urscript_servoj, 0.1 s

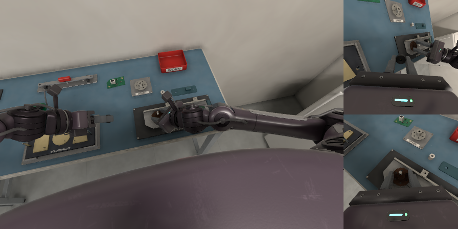R joints 23 52 -65 125 -15 -44 -121, 416 -33 41, 55 45 -70, 64 -77 1, 40. L joints 85 82 -107 130 -33 3 117, 401 145 120, 27 -63 -73, -35 -77 54, 27. Torso joints 772. Base. Head -14 62. Camera 116 -14 613, 45 -11 -89, -24 -97 0
servoj([0.3980, 0.9130, -1.1361, 2.1895, -0.2571, -0.7725, -2.1164]) # right
rq_move(161) # right
servoj([1.4887, 1.4275, -1.8695, 2.2723, -0.5811, 0.0547, 2.0356]) # left
rq_move(193) # left
set_torso([0.772])
set_base([0.000, 0.000, 0.0000])
set_head([-0.2379, 1.0886])

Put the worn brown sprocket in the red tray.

rq_move(254) # right
rq_move(255) # left
set_base([0.000, 0.000, 0.0001])
